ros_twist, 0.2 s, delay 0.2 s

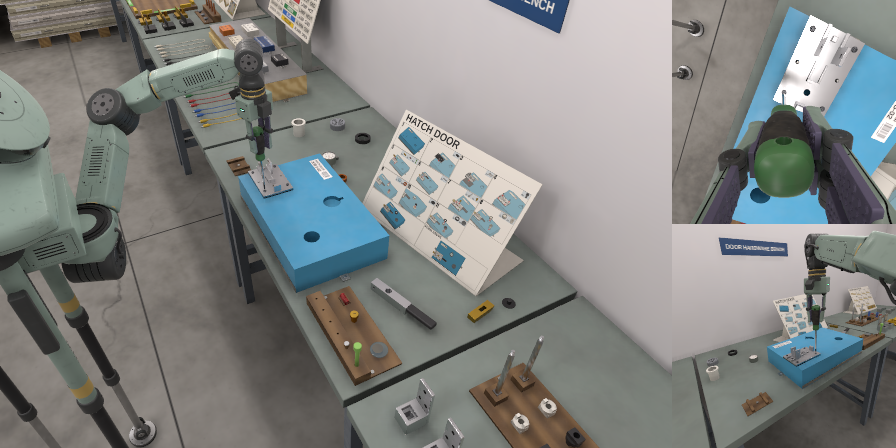R 696 184 268, 0 0 -100, 92 40 0, 30. Base. Camera 349 -979 1042, 33 67 -67, 89 -45 0

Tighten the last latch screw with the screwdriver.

twist: {linear: {x: 0.000, y: 0.003, z: -0.003}, angular: {x: 0.00, y: 0.00, z: -0.46}}
gripper: {position: 0.001}
cmd_vel: {linear: {x: 0.000, y: 0.000}, angular: {z: 0.00}}
